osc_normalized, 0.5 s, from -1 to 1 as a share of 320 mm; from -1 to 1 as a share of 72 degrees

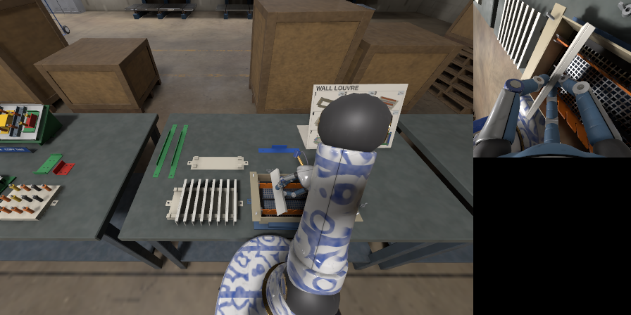R 383 -18 951, 1 71 -70, 1 -70 -71, 1, tips 0 -13 146, 5 3 146, -6 3 146. Base. Head 0 49. Camera 18 151 1547, 66 0 -75, 0 -100 0

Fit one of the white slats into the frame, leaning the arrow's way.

[0.003, 0.021, -0.044, 0.028, 0.007, -0.014, 0.99, 0.000, 0.000, 0.000, 0.000, 0.000, 0.000, 0.000, 0.000, 0.000, 0.000, 0.000, 0.000, 0.000, 0.000]
